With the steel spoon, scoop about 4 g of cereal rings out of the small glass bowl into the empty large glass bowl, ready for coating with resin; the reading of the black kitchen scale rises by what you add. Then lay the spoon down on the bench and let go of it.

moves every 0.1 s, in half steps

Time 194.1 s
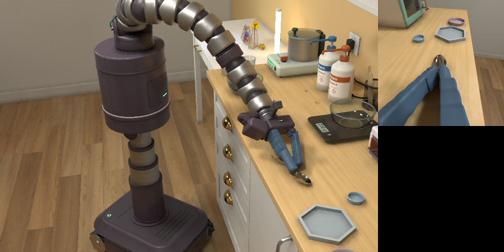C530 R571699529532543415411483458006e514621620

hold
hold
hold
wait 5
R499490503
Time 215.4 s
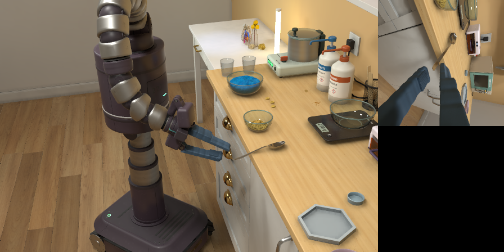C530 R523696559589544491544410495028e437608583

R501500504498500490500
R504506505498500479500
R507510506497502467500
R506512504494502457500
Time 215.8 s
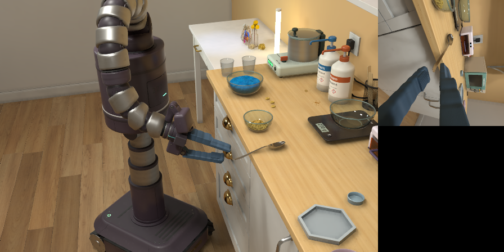C530 R524698560595531491531405496028e434619582

R508514503493504455500
R513514506494504457500
R525508503496504469500
R539502502497504482500
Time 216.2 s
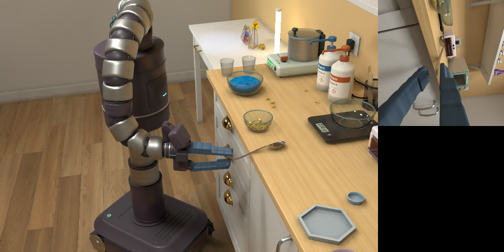C530 R527702560599503489503400499028e437644582

R542496498e540524497
R536496499
R523494499
R514492499
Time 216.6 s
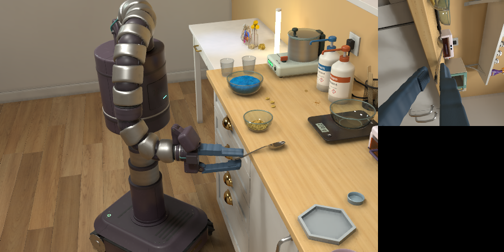C530 R535701559599500488500400500028e443647582

R507496501500500500500
hold
hold
R499496503500500500472
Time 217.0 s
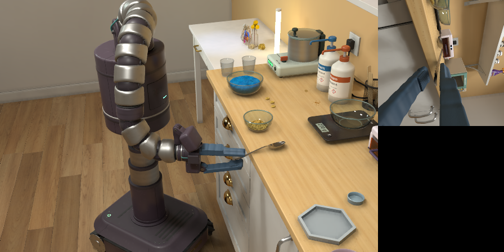C530 R536701559599500488500400500028e444647582

hold
hold
hold
hold
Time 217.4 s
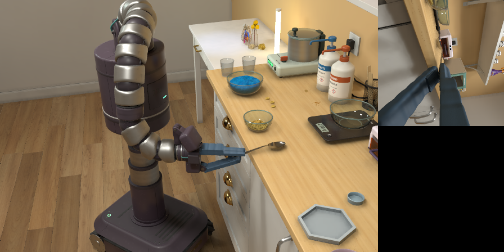C530 R536701559599499488499400500004e444647582

hold
hold
hold
hold
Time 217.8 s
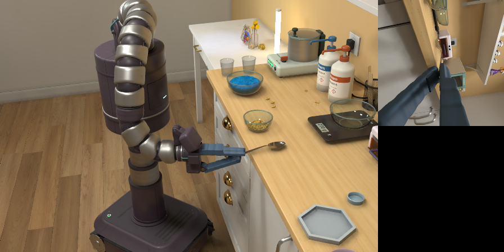C530 R536701559599498488498400499004e444648582

R499500503
R499494503
R499480503
R499462503498500505500
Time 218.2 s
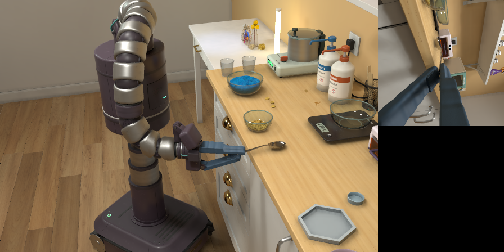C530 R536698559599500487500400500004e444645582

R501438502499498509500
R499428503503498512500
R509414512500494517500
R521416526499488520500
